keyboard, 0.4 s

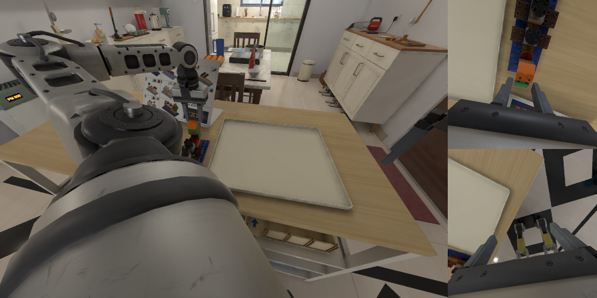R 306 184 113, 0 100 0, 47 0 -88, 110. L -114 316 492, 0 100 -1, -99 0 16, 40. Base. Head 62 44. Camera 447, 0 70 71, 100 0 0

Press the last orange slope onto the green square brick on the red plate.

L> x28
